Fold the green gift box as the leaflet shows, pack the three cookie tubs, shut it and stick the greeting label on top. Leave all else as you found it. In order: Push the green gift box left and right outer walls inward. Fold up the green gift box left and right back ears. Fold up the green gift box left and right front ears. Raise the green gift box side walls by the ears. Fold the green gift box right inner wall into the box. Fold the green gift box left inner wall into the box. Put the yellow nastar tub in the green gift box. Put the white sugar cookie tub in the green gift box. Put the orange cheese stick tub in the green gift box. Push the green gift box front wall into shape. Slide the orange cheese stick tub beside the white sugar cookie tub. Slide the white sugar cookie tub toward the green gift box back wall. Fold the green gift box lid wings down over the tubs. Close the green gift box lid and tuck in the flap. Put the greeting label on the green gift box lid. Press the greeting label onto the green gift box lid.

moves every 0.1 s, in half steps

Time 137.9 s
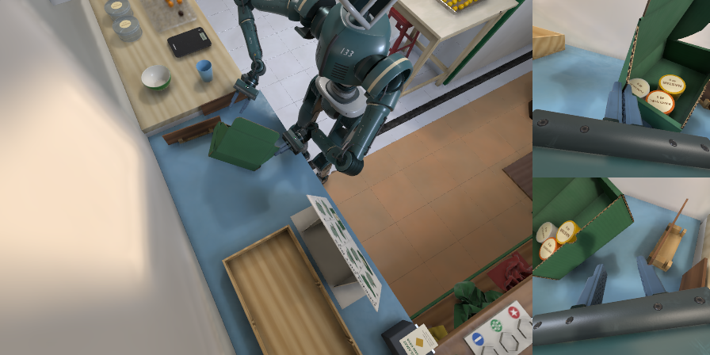C568 R461748436450551430413472542049e476685540 L508758382417503444444499583002e579719353

R473476486518484493523
R479476489515488496500
R479476489514490497523e496466489
R479476489514490497500e498476490
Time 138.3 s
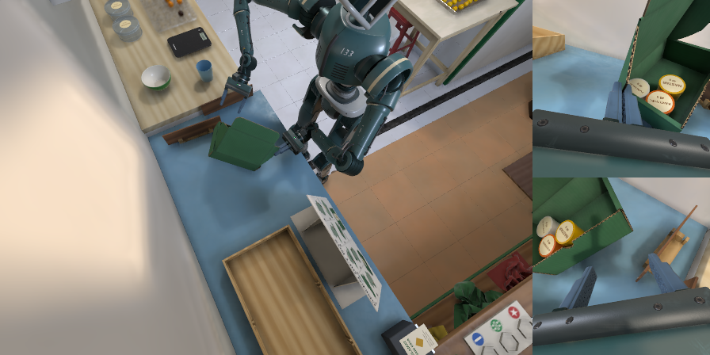C568 R456742433459561432409471529081e475676538 L508758382417503444444499583002e579719353

R481476489515490496523e498474490
R483478488515490496500e497472488
R489478486517488496511e495468481
R509482474527480492500e489448449
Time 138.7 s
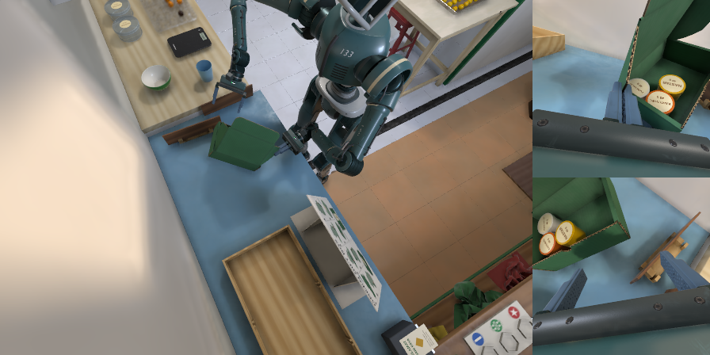C568 R453737431465569436406471519108e474671535 L508758382417503444444499583002e579720353

R536480457542468490500e486432417
R564482443553458488500e486434387
R585486437559454484500
R592488434562452483500
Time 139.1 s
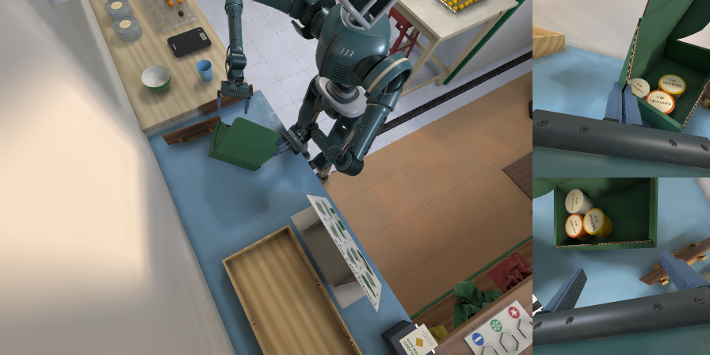C568 R464733420486589457404477485108e472658513 L508758382417503444444499583002e579719353

R593488432562452483500
R591488433559452484500
R586488437555454485500e545506338
R560492458537470490500
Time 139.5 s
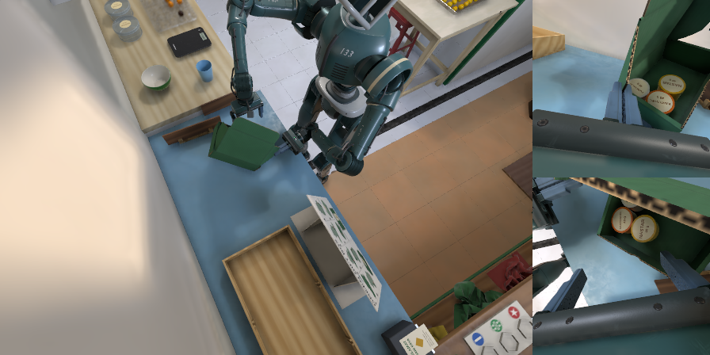C568 R483730406504600497414502448108e477656480 L508758382417503444444499583002e579719353

R525496483515488496500
R500500500
hold
hold
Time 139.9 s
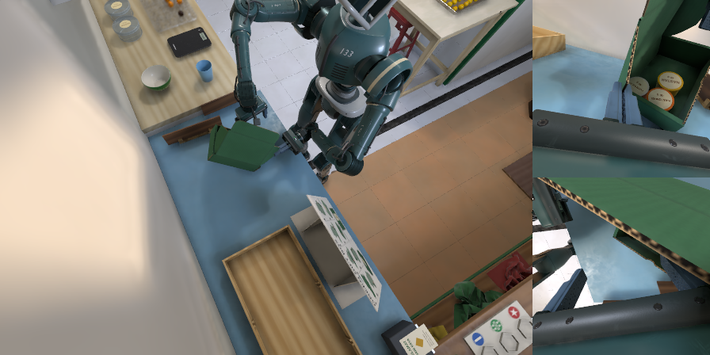C568 R486730404506600504417507444108e479657474 L508758382417503444444499583002e579719353

hold
hold
R499502497
hold
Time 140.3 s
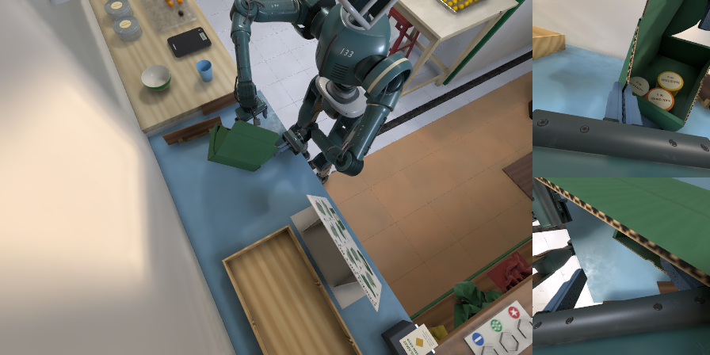C568 R486730404506600504417507444108e479657474 L508758382417503444444499583002e579719353

hold
hold
R496500505
R493500510
R492500514
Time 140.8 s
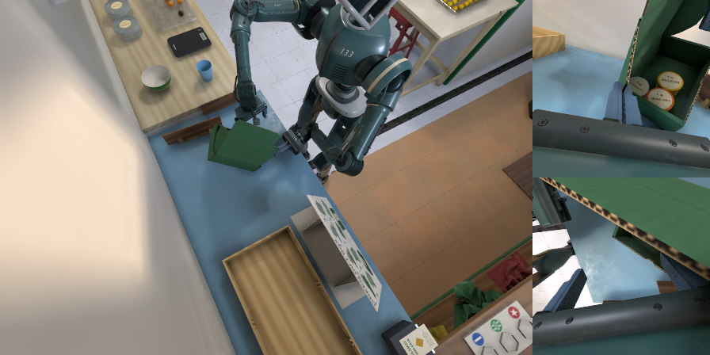C568 R485730405506600504417507444108e479657475 L508758382417503444444499583002e579719353

R490500513
R487500514
R486500518
R485500520
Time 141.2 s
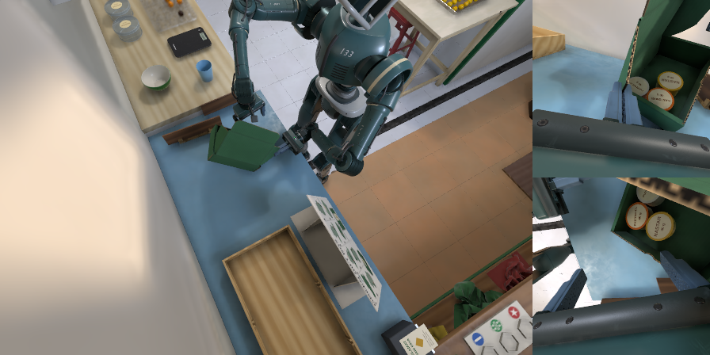C568 R483730408506600504417507444108e478657478 L508758382417503444444499583002e579719353

R482500521
R482502521
R483502519
R491500511
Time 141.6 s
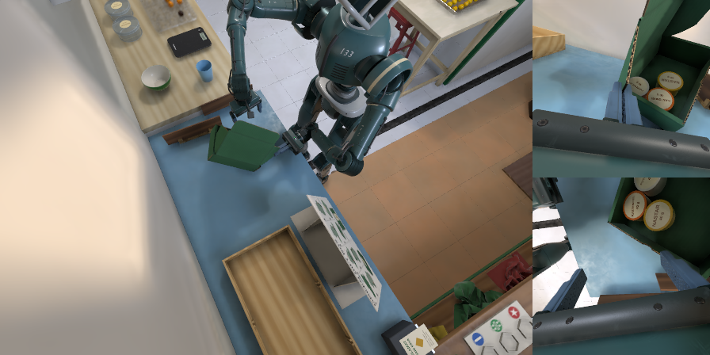C568 R480730412506600504417507444108e476657483 L508758382417503444444499583002e579719353

R496500505
hold
hold
R476502509500500500488e498500505 L497504501501500492500
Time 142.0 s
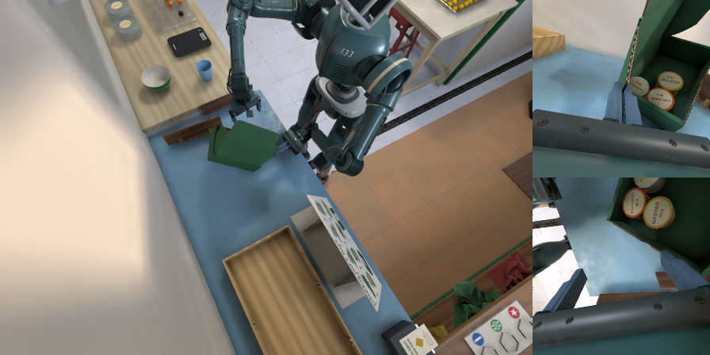C568 R479730413506600504417507444107e476657483 L508758382417503444444499583002e579719353

R451502518500500500476e495502515 L494500499500500489500e506500496
R438504521 L489496500500500485500
R440508517500498500483 L487494501502500481500
R449514511501492503500 L482492501502500477500
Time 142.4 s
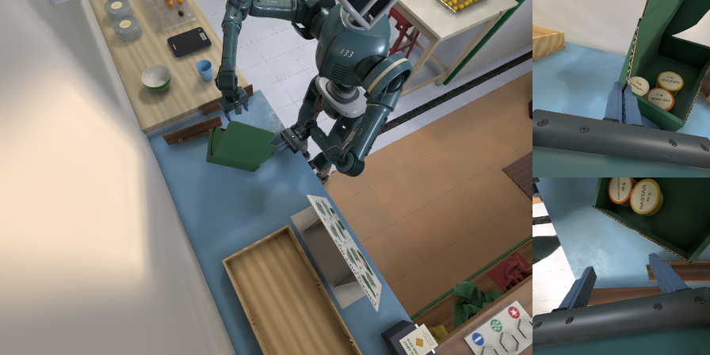C568 R467731417506600504418507443077e474658487 L506756382418511444444504583002e579718352

R461518505500484504496 L480490500500500474500
R472518499497476507500 L478490501499500471500
R478518495496472509496 L478490501499500473500
R483518495498470510500 L478492501499500473500
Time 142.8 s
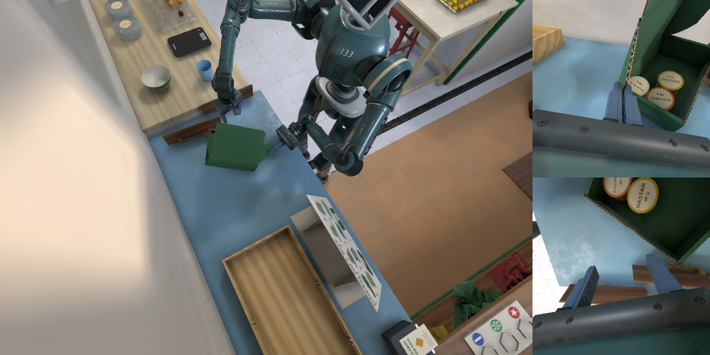C568 R461735417500600503429502430069e473661487 L501753383421525444446514583002e576714350

R483518495498468510495e500502496 L476492500500500474500
R482520492496468509500e500502496 L476494500500500474500
R482520492496470509496 L478494499500500476500
R482522490496470509500 L480496500499500478500
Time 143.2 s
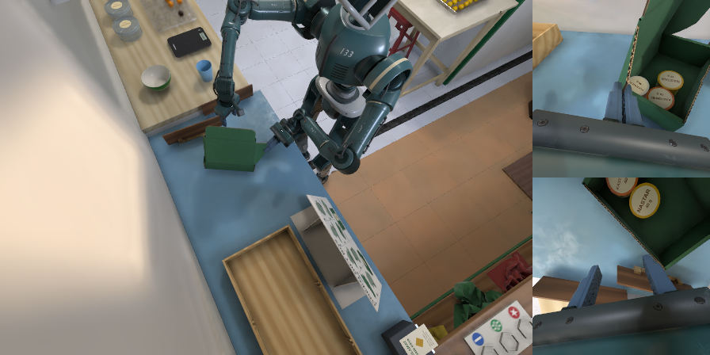C568 R457739415492600500446496416060e473662486 L496750383426538444449523583002e573709350

R482522490497470507496 L483498499498500479500
R484524491499468508500 L485500500499500482500
R482524490498468510496 L487500499499500487500
R485522489496468509500 L491502500500500489500
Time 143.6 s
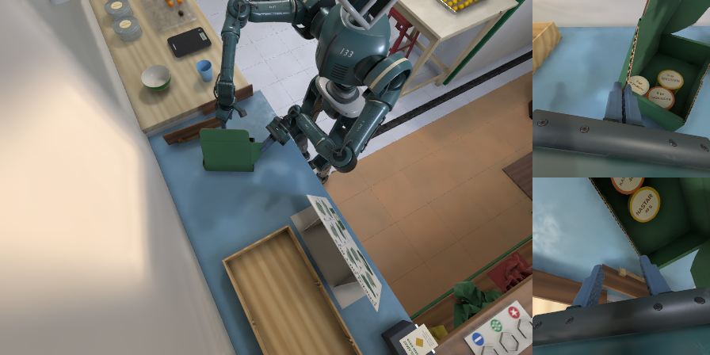C568 R454744413486599496467491406052e473665486 L493749383430545444452528583002e570707351

R484522491496470509496 L494502499499500493500e488490503
R482522490496470509500
R482522490498470510496e499508502
R482522490496470509500e498508499
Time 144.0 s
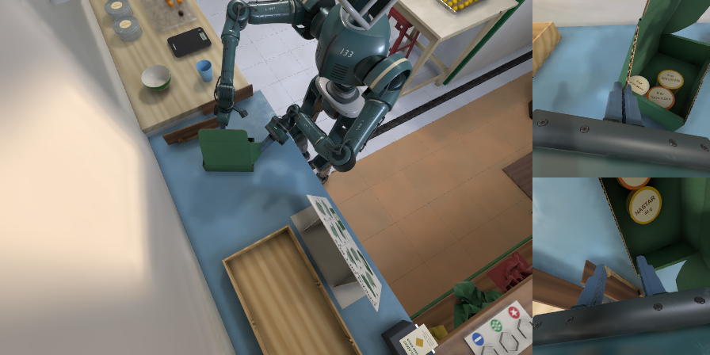C568 R450748411481598490489488401044e472668486 L492749383431546444453530583002e568705351

R484522491497470507500
R489514495498480505500
hold
R501500498
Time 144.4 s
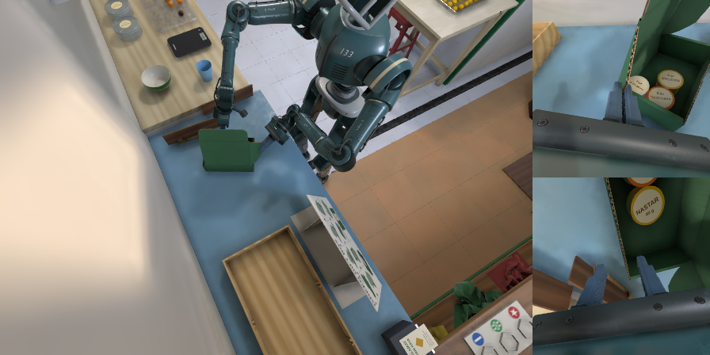C568 R449750411479597486501486401044e472670486 L492749383431546444453529583002e568705351

hold
R496504498501502498497 L500504500501498498516
R478522495505500493500
R461540489507500490495 L500502500501500498517
R456550490507500488500
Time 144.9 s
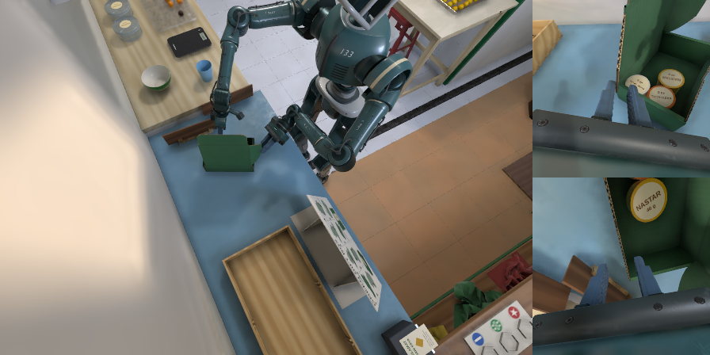C568 R444755409483598489500489401038e472675483 L493750383432547444452530583022e568705351

R463552490507502488496 L501498503
R477550492508502491500 L517486516
R490548493510500493496 L537474529
R495546496511500496500 L550470535
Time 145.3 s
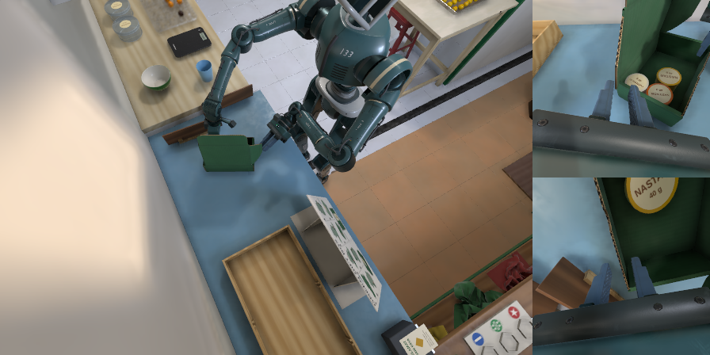C568 R439765408490599496499496400030e476686473 L496747386432547444453530583022e568706351

R495544496510500498484 L552476531502500501497e499502502
R497530497 L541486520512498499500
R499512497502500501479 L530496511524496495500
L525502502531494494500
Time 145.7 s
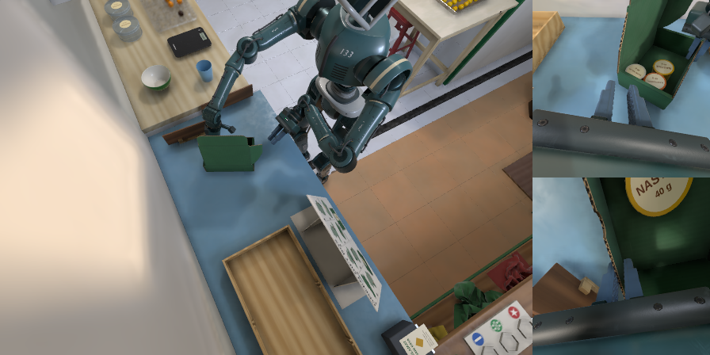C568 R438772407492600500499500400005e481692467 L505744390433553448452523585019e570706350

R500498500 L526506500531494494497
L527508499531494494500
L527508499530494496500
R503498503500504500500 L527508499532494497500
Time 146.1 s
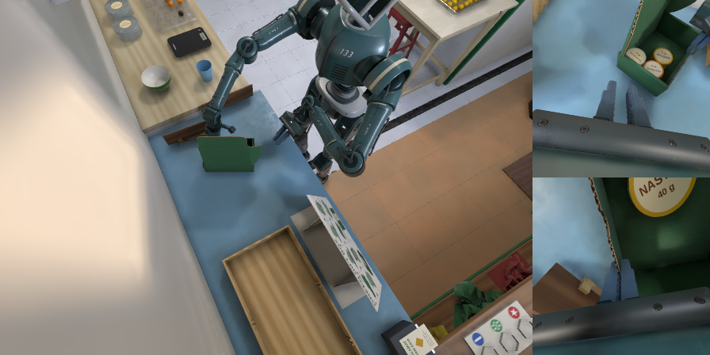C568 R438771407491600500499500400002e480692467 L511745391437566458449506586016e579707346

R508498506500506500500 L527508499533496495496
R516500509500510500500e489482515 L527508499531496494500e548490480
R523500512500512500500 L525510498528496495500
R531500518500516500500 L512508499521496496500
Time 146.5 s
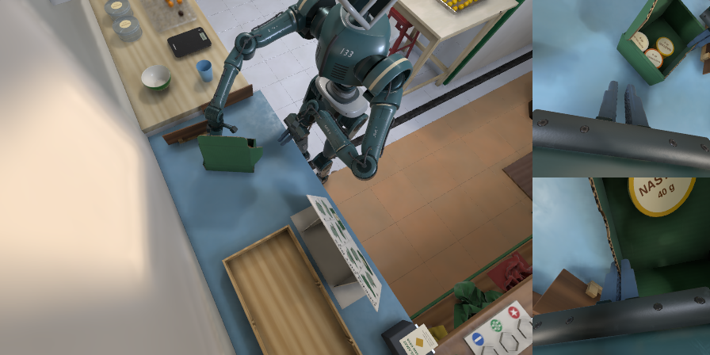C568 R441771409491600500493500400002e478689470 L516747390441576472446488583012e589706342

R539500521502520501500 L500508500
R544500524502522501500 L490508502505500498500
R550500526502524501500 L490510502503502497497
R555500529502528501500e488472523 L491508500503502499500
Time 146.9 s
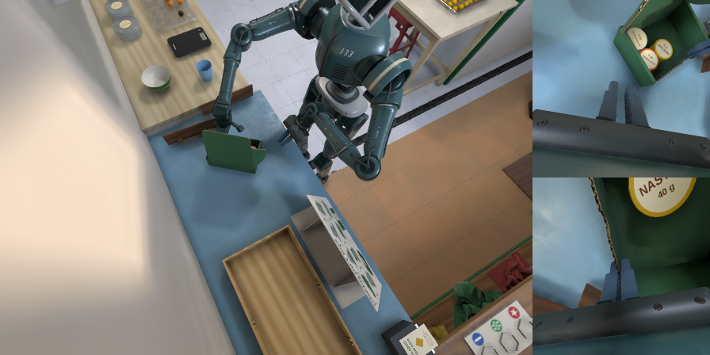C568 R450771414491600502477500403002e475684477 L515749391443579477445484582011e590707342

R559500526500528500500e490472518 L493508501504500500500
R560500527502530501500e493474516 L493508501504500500500
R563500525502530501500e496478514 L491508500505502498500
R564500524502532501500e497480512 L490508502
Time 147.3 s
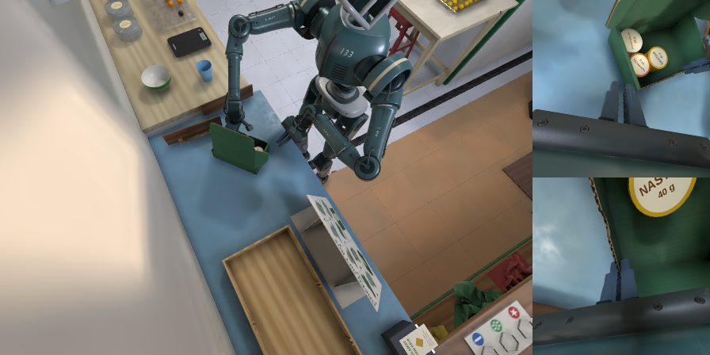C568 R463771419492600504456500410002e473679481 L514750391443580480446482582009e590707342

R564500524502532501500e498484504 L493508501503500499500
R563500521502530501500e498492504 L492506503504500500503
R562500518502528501500e498504510 L491506500505500498503
R561502516501528498500e496510509 L491508500503500497496e496506498
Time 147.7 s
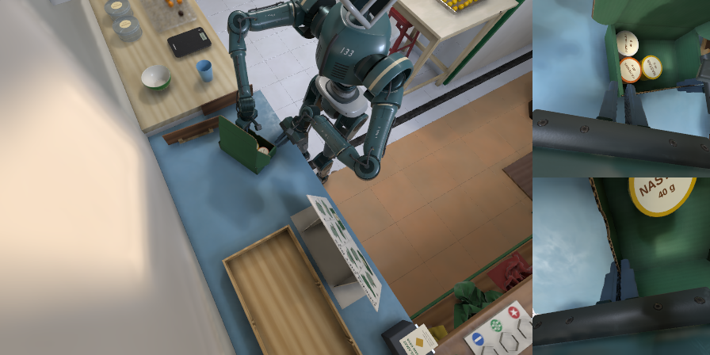C568 R476771423493600505437499422002e472677483 L512752391444581482446480582012e590707342

R556500516502526501500 L493508501503502499495e497500501
R552498512502526501500 L492506503504502500500
R552500512500524500500 L493510501
R544500509502520501500 L491506500505500498500
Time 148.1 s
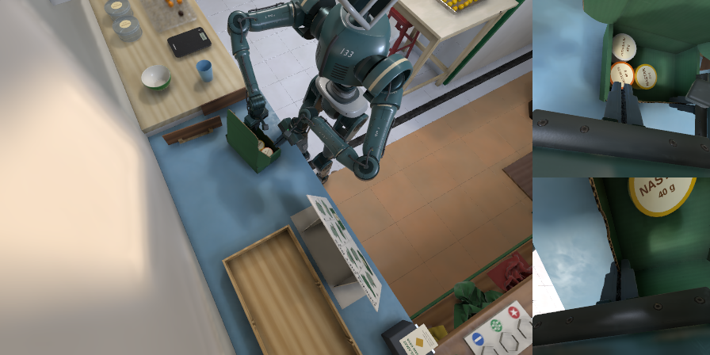C568 R487771426494600506423499436002e472677483 L510754391444582484446479581003e589708342

R536498507503516499500 L492508503505500498495
R528500506503514499500 L493508501
R523500503503510499500 L491508500503502499500
L490506502504502500500
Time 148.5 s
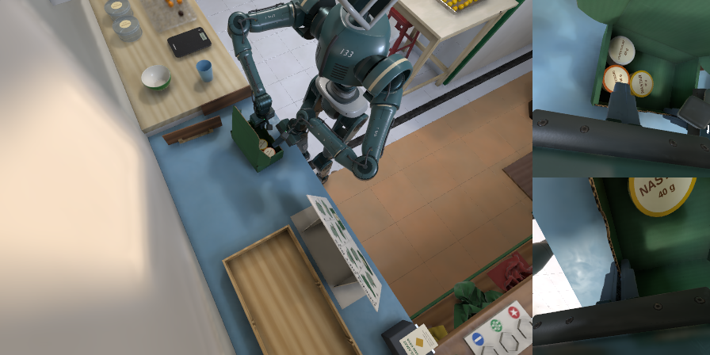C568 R494771427495600507417500444002e473677482 L508755392445583487446477581000e589708343

R505500502 L493506501505500498500
L496504500503500499500
L497502501
R500500500502500501500
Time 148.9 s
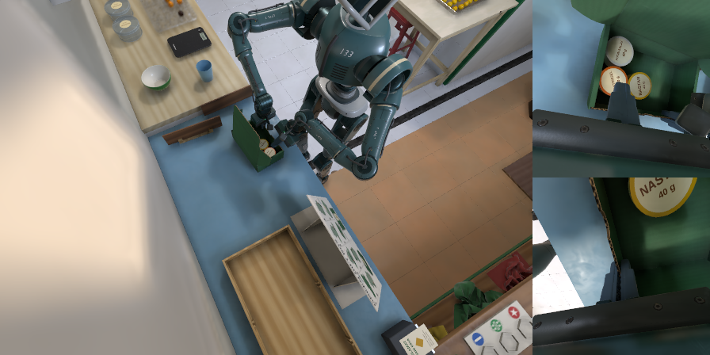C568 R494771427496600507417500444002e473677482 L507756392446583489446476581000e588708343

hold
hold
L484530491501502494500
L472556483501504487500
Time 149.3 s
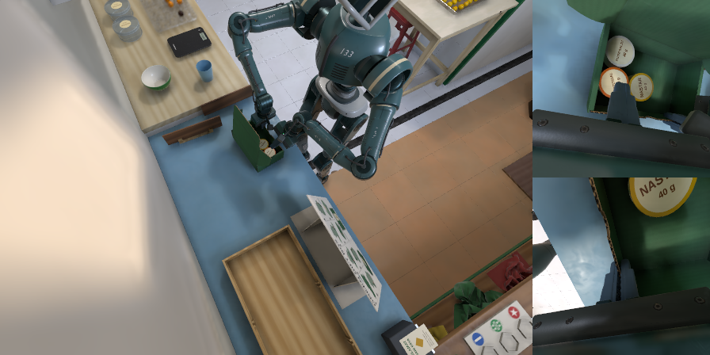C568 R494771427495600507417500445002e473677482 L505760391448585489446477581000e588709343

L474558484501504487500
L485542494501502492500
L496530498
L499524502
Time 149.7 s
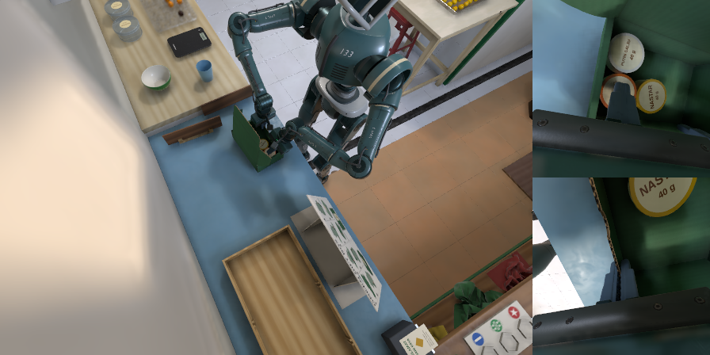C568 R494771427495600507417500445002e473677482 L502768390452587491446479582000e585712346

L495514507508502501500
L492504514514502502500e503498499
L490504518517502501500e503498497
L489504519517502501500e502502501
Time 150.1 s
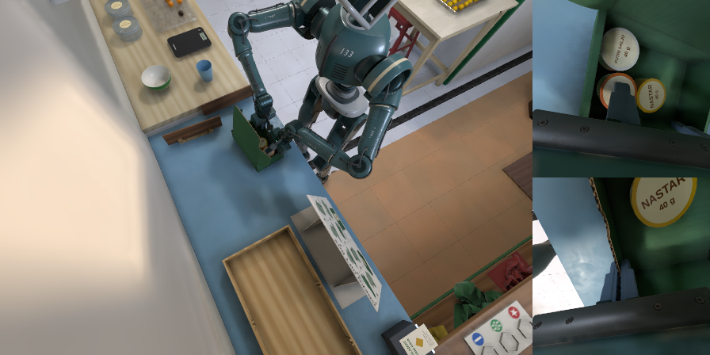C568 R494771427495600507417500445002e473677482 L501769392451587499448471580000e586712346

L489504521519502502500e504506502
L489504519518502504500e504504500
L493504512e502504501
L498504504504500500500
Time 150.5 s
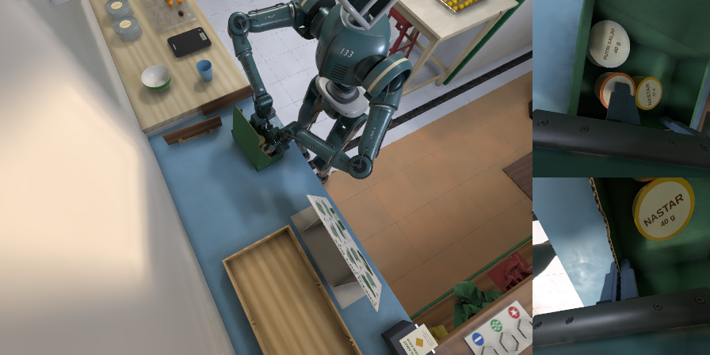C568 R494771427496600507417500445002e473677482 L499769395449586508449463578000e586713346

hold
hold
L490504507510502502500
L483504510516504503500
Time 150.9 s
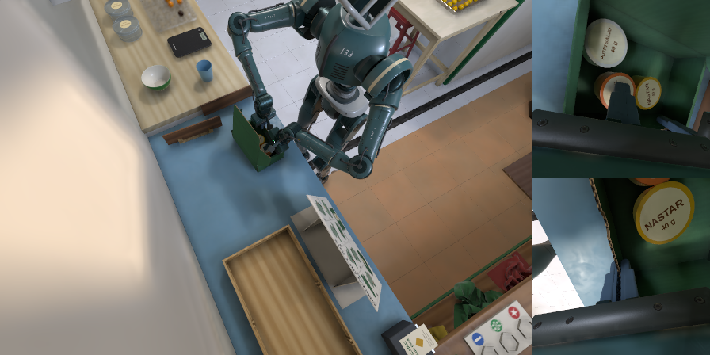C568 R494771427496600507417500445002e473677482 L497769396449585512450459576000e586713346

L477504507517504501500
L477502503511502500500
L485486495497496503500
L496470485482492507500
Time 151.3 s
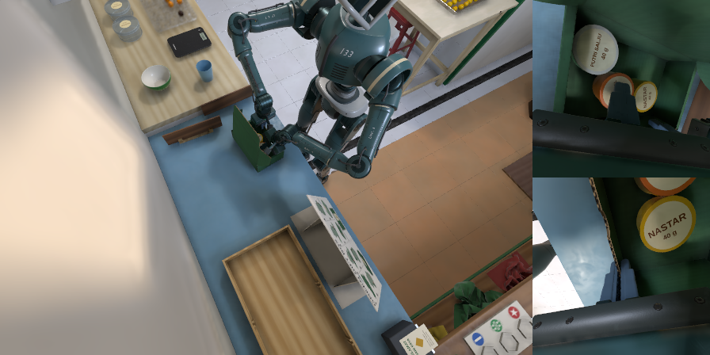C568 R494771427496600507417500445002e473677482 L494767396448584514450456575000e585713346

L496470474473492508500
L495484467471492507500
L492496464472494505500
L491498461472494505500
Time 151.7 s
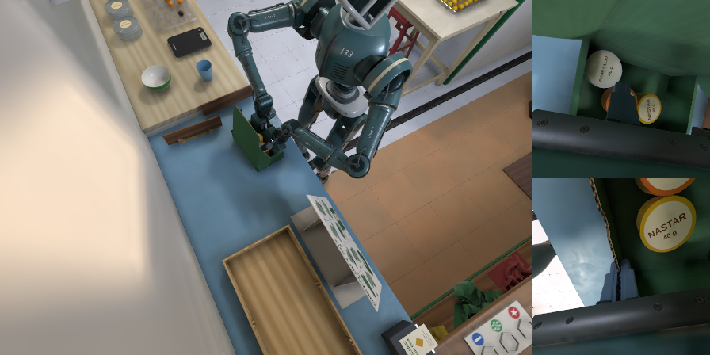C568 R494771427495600507417500445002e473677482 L493764389444582495448470580000e584712346

L491500461470494504500
L491504466472494505500
L493512475481496505500e489500504
L496518483490498502500
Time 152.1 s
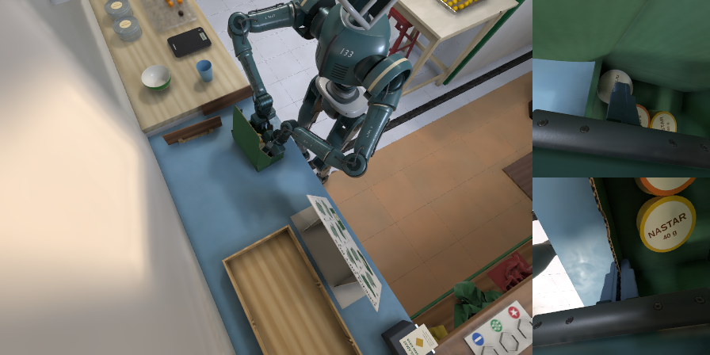C568 R494771427495600507417500445002e473677482 L491765383442578479446482582000e581712347

L498522490
L497524497
L494516504502500501500
L488506512505500502500
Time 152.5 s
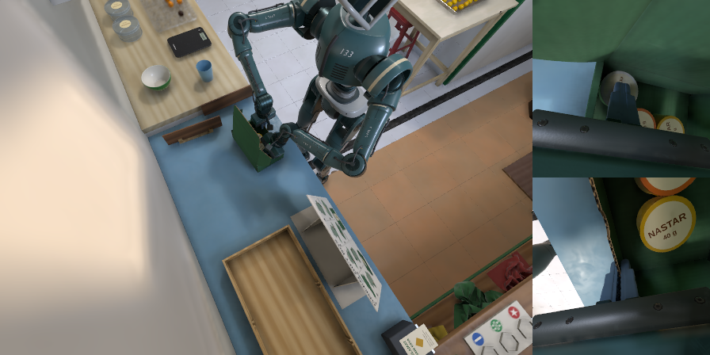C568 R494771427495600507417500445002e473677482 L490769383441578479446482582000e581713348

L487502514508500501500
L489500515508500501500
L499482513
L511460509
